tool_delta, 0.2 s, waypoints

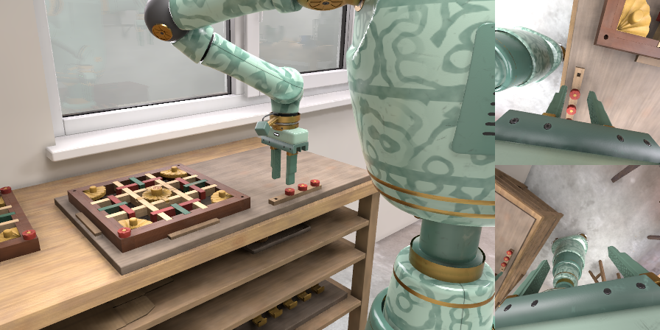R 540 133 1033, 0 100 0, 100 0 -2, 110. L 82 358 945, -1 100 -1, -61 0 79, 39. Base. Camera 438, 0 33 94, 100 1 0

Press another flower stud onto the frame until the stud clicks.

R500500500 L480498509500499497500 B500500500
